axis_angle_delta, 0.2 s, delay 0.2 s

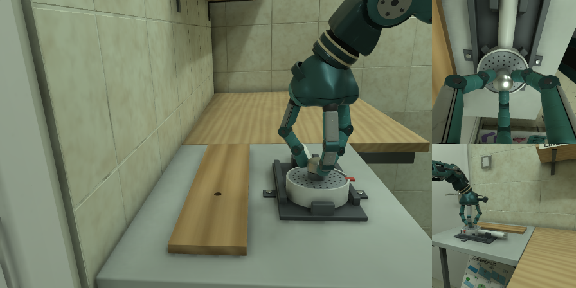R 383 50 869, -1 1 -100, -98 19 1, 29, tips 0 -24 152, 19 11 152, -20 11 152. Base. Camera 358 556 1064, 34 -89 -31, -94 -35 -4

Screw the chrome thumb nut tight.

position: 0.0 0.1 -0.1; rotation: -0.01 0.00 -1.00 52.0; gripper: 1.2; thumb: 0.0 1.1 -0.4; index: -1.2 -0.7 -0.6; middle: 1.2 -0.7 -0.6
base: 0.0 0.0 0.0
